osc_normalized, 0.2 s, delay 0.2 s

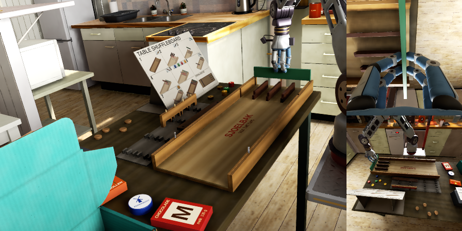R 671 -452 103, 0 0 -100, -2 -100 0, 4, tips 19 -10 146, 18 10 146, -18 10 146, -18 -10 146. Base. Camera 227 961 543, 55 -74 -39, -82 -55 -12

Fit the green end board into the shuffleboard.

[-0.004, 0.003, -0.020, 0.000, 0.000, 0.000, 1.00, 0.000, 0.000, 0.000, 0.000, 0.000, 0.000, 0.000, 0.000, 0.000, 0.000, 0.000, 0.000, 0.000, 0.000, 0.000]
